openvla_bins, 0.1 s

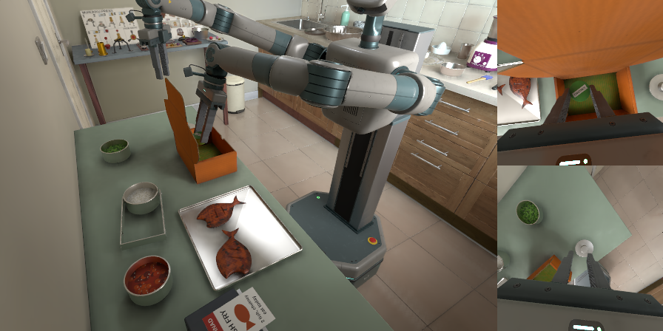R -331 -353 1090, 0 80 59, 36 -56 75, 34. L -160 -102 946, -29 86 43, -48 -52 71, 48. Base. Camera 1477, 0 -80 -60

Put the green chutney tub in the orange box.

128 128 128 128 128 128 68 121 123 137 128 128 128 93 128 128 128
